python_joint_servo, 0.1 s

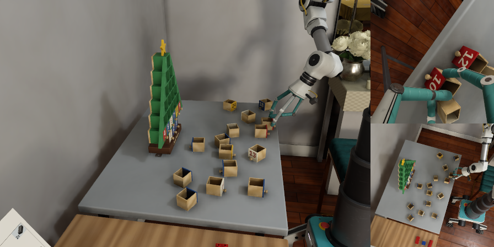R joints 40 62 -122 126 -21 -66 112, 307 -219 28, 50 2 -86, 86 3 50, 45, tips 0 30 179, 25 13 201, -26 13 201. Torso joints 523. Camera 515 976 653, 12 -88 -47, -99 -12 -5
arm.servo_j([0.702, 1.083, -2.130, 2.195, -0.359, -1.145, 1.955])
arm.gripper.move(0.045)
arm.move_thumb(0.000, 0.030, 0.179)
arm.move_index(0.025, 0.013, 0.201)
arm.move_middle(-0.026, 0.013, 0.201)
torso.move(0.523)

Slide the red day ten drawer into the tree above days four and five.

arm.servo_j([0.701, 1.082, -2.131, 2.195, -0.358, -1.145, 1.955])
arm.gripper.move(0.030)
arm.move_thumb(0.000, 0.029, 0.180)
arm.move_index(0.017, 0.010, 0.200)
arm.move_middle(-0.018, 0.012, 0.200)
